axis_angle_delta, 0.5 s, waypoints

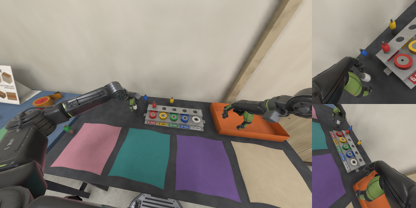R 441 -286 1018, 0 0 -100, 84 55 0, 52, tips 15 13 125, 24 80 126, 6 81 126, -10 40 66, -21 39 59. L 564 223 916, 0 0 -100, -99 16 0, 53, tips 15 -13 125, 23 -80 125, 6 -81 125, -10 -40 66, -21 -39 60. Base. Head 9 43. Camera 104 12 1397, 72 11 -69, 15 -99 0

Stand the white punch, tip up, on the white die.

right position: 0.0 0.0 0.0; thumb: 0.0 -0.1 0.0; index: 0.0 0.1 0.0; middle: 0.0 0.0 0.0; ring: 0.0 0.0 0.0; little: -0.1 0.0 0.0
left position: 0.0 0.0 -0.3; rotation: -0.13 -0.43 -0.89 0.3; gripper: 4.4; thumb: 0.0 -0.5 0.0; index: 0.0 0.5 0.0; middle: 0.0 0.5 0.0; ring: 0.0 0.0 0.0; little: 0.0 0.0 0.0
base: 0.0 0.1 0.0
head: 0.5 0.0
